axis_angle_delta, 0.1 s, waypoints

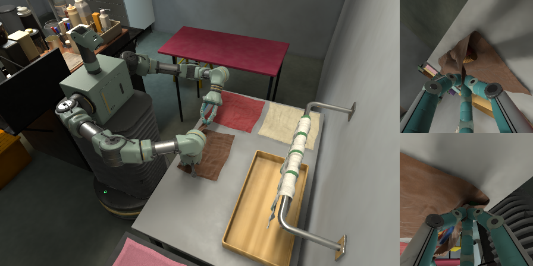R 558 -130 838, -28 25 -93, -96 -8 27, 0, tips 0 -8 148, 5 5 149, -5 5 148. L 547 113 861, 3 -74 -67, 20 66 -73, 0, tips 0 4 148, 9 -7 148, -7 -4 149. Base. Camera 925 -731 1769, -31 61 -73, 91 41 -4

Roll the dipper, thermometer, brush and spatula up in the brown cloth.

right position: 0.0 0.0 0.0; rotation: 0.08 0.46 0.88 0.4; gripper: 1.0; thumb: 0.0 1.8 -1.0; index: -2.0 -1.4 -1.5; middle: 1.8 -1.2 -1.3
left position: 1.7 0.1 -1.1; rotation: 0.11 0.86 0.50 7.6; gripper: 1.0; thumb: 0.0 -1.6 -0.9; index: -1.9 1.2 -1.3; middle: 2.0 1.2 -1.4
base: 0.0 0.0 0.0
